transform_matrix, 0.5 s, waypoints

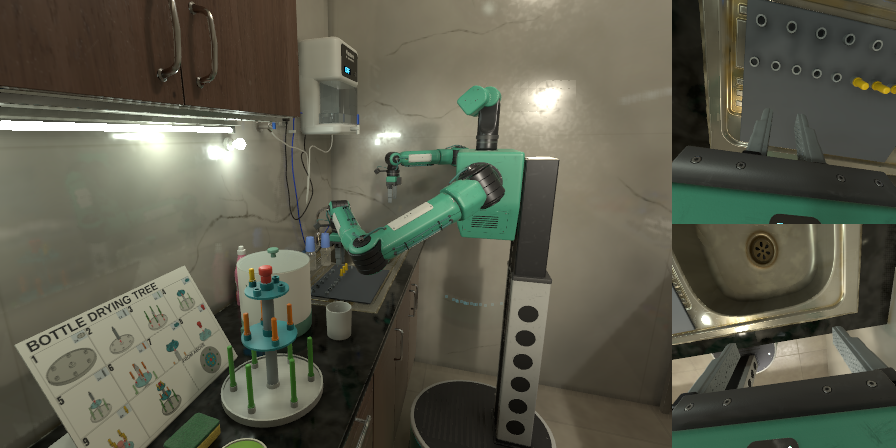R 477 -451 288, 0 0 -100, -1 -100 0, 110. L 569 135 130, -1 0 -100, 0 -100 0, 27. Base. Camera 120 1424 609, 33 -91 -23, -94 -34 -2
right matrix: 1.000 -0.012 0.000 0.477 -0.012 -1.000 0.005 -0.451 0.000 -0.005 -1.000 0.288; gripper: 0.110
left matrix: 1.000 0.004 -0.006 0.569 0.004 -1.000 0.003 0.135 -0.006 -0.003 -1.000 0.130; gripper: 0.027
base: 0.000 0.000 0.000

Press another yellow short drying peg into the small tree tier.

right matrix: 1.000 -0.012 0.001 0.477 -0.012 -1.000 0.005 -0.451 0.001 -0.005 -1.000 0.288
left matrix: 1.000 0.004 0.000 0.610 0.004 -1.000 0.005 0.012 0.000 -0.005 -1.000 0.077
